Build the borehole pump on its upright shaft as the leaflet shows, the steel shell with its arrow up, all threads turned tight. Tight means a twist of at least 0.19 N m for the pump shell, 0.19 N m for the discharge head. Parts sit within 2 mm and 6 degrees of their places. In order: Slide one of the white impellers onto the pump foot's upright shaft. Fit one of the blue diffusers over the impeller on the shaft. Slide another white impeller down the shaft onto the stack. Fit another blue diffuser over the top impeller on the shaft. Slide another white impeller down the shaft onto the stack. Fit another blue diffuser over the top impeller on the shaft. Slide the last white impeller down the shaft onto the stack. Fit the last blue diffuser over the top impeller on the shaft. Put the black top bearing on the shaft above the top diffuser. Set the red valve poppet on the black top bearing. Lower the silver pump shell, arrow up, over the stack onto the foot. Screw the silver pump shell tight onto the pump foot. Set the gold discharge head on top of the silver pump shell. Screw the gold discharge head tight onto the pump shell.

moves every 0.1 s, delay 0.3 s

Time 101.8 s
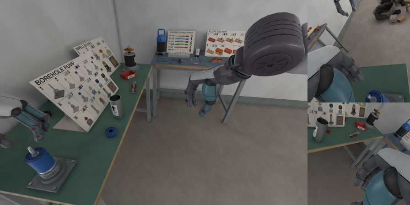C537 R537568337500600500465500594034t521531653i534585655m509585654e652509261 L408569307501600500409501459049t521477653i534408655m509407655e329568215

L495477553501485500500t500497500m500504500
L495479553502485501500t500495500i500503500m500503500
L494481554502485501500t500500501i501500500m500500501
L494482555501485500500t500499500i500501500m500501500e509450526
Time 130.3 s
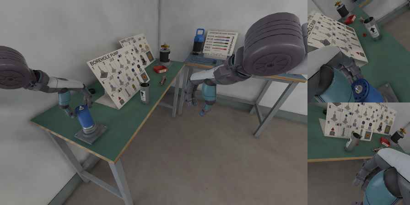C537 R537568337500600500465500594034t521531653i534585655m509585654e652509260 L424584352501600502462502407049t521477653i534406655m509409654e332518246

hold
L500492500t500502500i500499500m500498500
L500478500t500503500i500497500m500497500
L499465503m500497500
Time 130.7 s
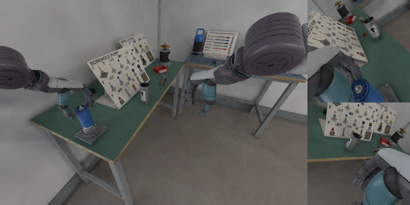C537 R537568337500600500465500594034t521531653i534585655m509585654e652509260 L424584352501600502462502407065t521485653i534399655m509399654e332518246

L495460506
L486463515499499500500
L476469527499497500500
L469479538500495500500e506489511
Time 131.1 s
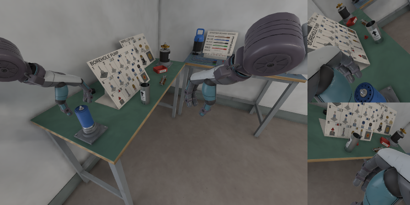C537 R537568337500600500465500594034t521531653i534585655m509585654e652509260 L424576353501600502462502407070t521487653i534396655m509397654e332517245

L465491543500495501500
L464501545500494501500
L465506546500494501500
L467511546501494500500
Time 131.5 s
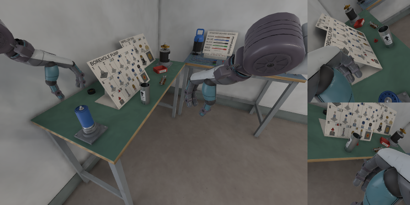C537 R537568337500600500465500594034t521531653i534585655m509585654e652509261 L414563364501600501467502406071t521488653i534396655m509396654e334511249

L469515547501495500500
L473519548501496501500
L479521550
L484523551501500501500
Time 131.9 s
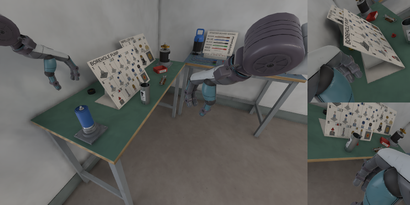C537 R537569337500600500465500594034t521531653i534585655m509585654e652509261 L400565383501600501474501403071t521488653i534396655m509396654e339506258

L487525551501503500500e521508541
L489527551502504500500
L491530550502505501500
L493531549502504501500
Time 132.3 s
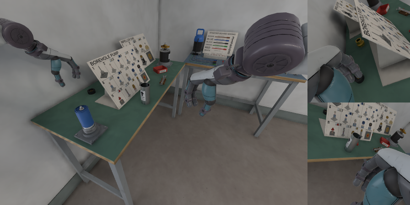C537 R537569337500600500465500594034t521531653i534585655m509585654e652509261 L393572401501600500476500403071t521488653i534396655m509396654e345504269

L495534547501504501500
L497536545
L500537542
L502535535
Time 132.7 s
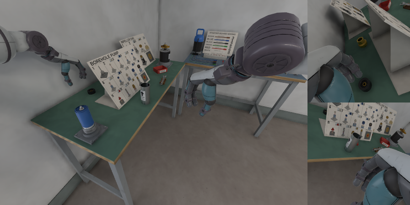C537 R537568337500600500465500594034t521531653i534585655m509585654e652509261 L390583421501600501470501405071t521488653i534396655m509396654e355510287

L504531525
L505527516501499501500
L505525509501498500500
L503519505
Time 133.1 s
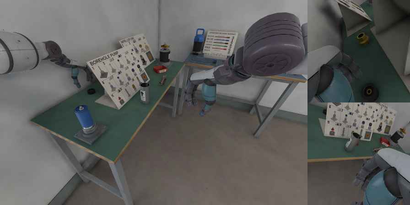C537 R537569337500600500465500594034t521531653i534585655m509585654e652509260 L389597437501600500468501405071t521488653i534396655m509396654e368522302

L501510502
hold
hold
hold
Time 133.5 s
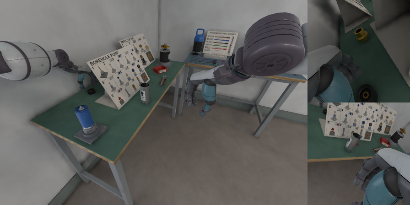C537 R537569337500600500465500594034t521531653i534585655m509585654e652509260 L391607442501600501469501405071t521488653i534396655m509396654e373528308

L500508501501500501500
L501515502t500497500i500502500m500502500
L501520501t500493500i500505500m500505500
L500517501t500490500i500508500m500508500
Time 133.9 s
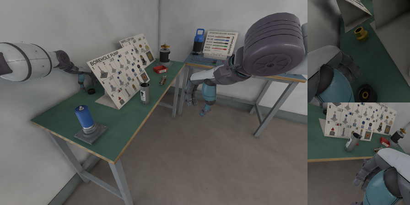C537 R537568337500600500465500594034t521531653i534585655m509585654e652509261 L391608443501600501469501405071t521488653i534396655m509396654e373529308

L500512500t500489500i500510500m500510500
Lt500490500i500511500m500511500
Lt500499500i500501500m500501500
Lt501492499i500504499m500504499
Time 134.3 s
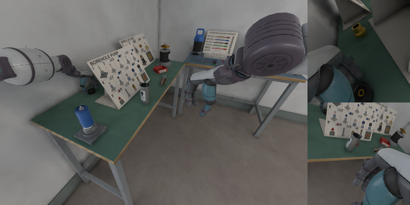C537 R537569337500600500465500594034t521531653i534585655m509585654e652509260 L391615443500600502469502405058t521480653i534402655m509402654e374532309

Lt502481496i499508498m500507497
Lt502475495i499513498m500511497
Lt502477495
L499494499t502476494i499515497m500513497
